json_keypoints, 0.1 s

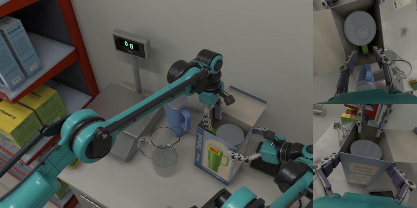R 745 -170 234, 13 90 -42, 99 -14 0, 116. L 760 -72 276, -2 -15 -99, -99 14 0, 52. Camera 134 -275 1073, 55 40 -73, 52 -85 -7
{"right": {"points": [729.5, -278.1, 284.6, 677.9, -160.5, 234.5, 812.4, -180.1, 234.3]}, "left": {"points": [762.8, -53.8, 394.4, 724.6, -66.5, 275.7, 796.0, -76.9, 275.8]}}

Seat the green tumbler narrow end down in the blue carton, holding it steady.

{"right": {"points": [729.1, -280.7, 285.8, 678.0, -163.2, 235.6, 811.4, -182.6, 235.4]}, "left": {"points": [761.3, -39.7, 462.7, 705.2, -49.7, 344.1, 812.1, -65.2, 344.1]}}
